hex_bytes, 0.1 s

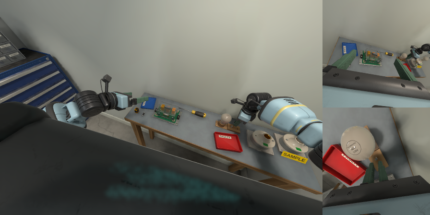R 473 577 371, 0 100 0, 64 0 77, 13. L -117 360 386, 61 44 66, 79 -27 -55, 110. Base. Camera 641, 0 75 66, 100 0 0

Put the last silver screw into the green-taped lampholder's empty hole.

80A7F980D7FF7FE7F6D28800800800800800800000800800800
